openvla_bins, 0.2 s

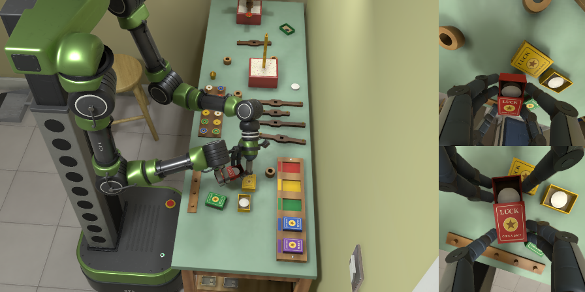R 4 102 1764, 17 58 80, 36 72 -59, 43, tips 0 -31 146, 12 30 146, -12 30 146. L 72 82 1783, -25 68 69, 36 73 -59, 41, tips 0 30 145, 12 -29 147, -12 -29 147. Base. Camera 2259, 0 -63 -77

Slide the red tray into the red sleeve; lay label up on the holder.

128 128 128 128 128 128 58 128 128 128 128 128 128 128 128 128 140 125 134 121 115 139 94 128 130 128 128 126 128 128 126 128 128 128 128
